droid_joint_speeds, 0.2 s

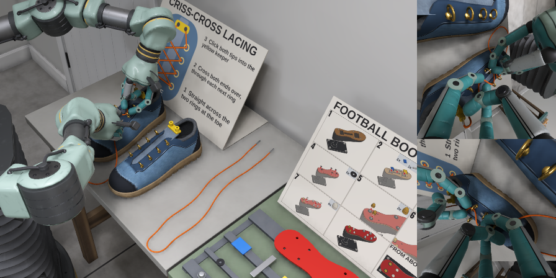R joints 108 37 -111 123 -127 41 62, 500 -8 94, 39 61 -69, -71 -28 -65, 7, tips 0 24 113, 5 1 144, -6 1 144. L joints 105 0 -113 40 -89 132 -149, 534 12 124, -45 -13 -88, -66 -61 43, 20, tips 0 -28 100, 12 -7 147, -12 -7 146. Torso joints 203. Base. Camera 423 -1027 1000, 22 68 -70, 95 -31 0

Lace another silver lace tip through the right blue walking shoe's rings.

[-0.09, 0.07, -0.02, 0.03, -0.30, -0.17, 0.06, 0.89, 0.000, 0.000, 0.000, 0.000, 0.000, 0.000, 0.000, 0.000, 0.000, -0.01, 0.01, 0.01, 0.02, 0.00, -0.02, 0.02, 0.85, 0.000, -0.003, 0.007, 0.000, 0.000, 0.000, 0.000, 0.000, 0.000, 0.007, 0.000, 0.000, 0.00]
